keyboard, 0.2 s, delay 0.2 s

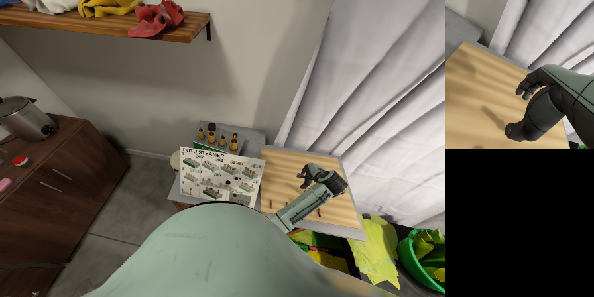R 449 739 351, 0 100 1, 46 -1 89, 66, tips 19 14 149, 31 98 150, 8 98 150, -13 48 79. Base. Camera 1648, 2 80 60, 100 -2 0

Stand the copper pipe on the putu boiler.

> d11 f3 s10 x1
